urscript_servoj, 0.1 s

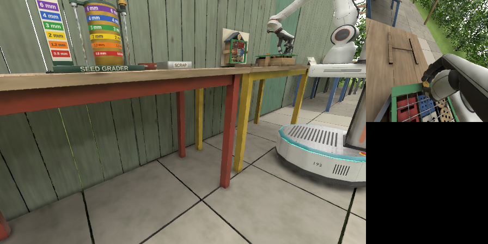R joints 11 11 107 -65 106 102, 451 -207 916, -2 -4 -100, -74 -68 4, 16, tips 16 49 176, 34 82 177, 10 89 178, -14 58 81, -31 59 73. Torso joints 399. Base. Camera 29 1580 807, 66 -67 -33, -71 -70 -2
servoj([0.1891, 0.1902, 1.8656, -1.1307, 1.8574, 1.7733])
rq_move(226)
set_thumb([0.016, 0.049, 0.176])
set_index([0.034, 0.082, 0.177])
set_middle([0.010, 0.089, 0.178])
set_ring([-0.014, 0.058, 0.081])
set_little([-0.031, 0.059, 0.073])
set_torso([0.399])
set_base([0.000, 0.000, 0.0000])

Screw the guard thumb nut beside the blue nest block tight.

servoj([0.1934, 0.1901, 1.8656, -1.1241, 1.8607, 1.7675])
rq_move(253)
set_thumb([0.025, 0.063, 0.172])
set_index([0.032, 0.078, 0.176])
set_middle([0.008, 0.079, 0.175])
set_ring([-0.014, 0.060, 0.080])
set_little([-0.031, 0.060, 0.072])
set_base([0.000, 0.000, 0.0001])
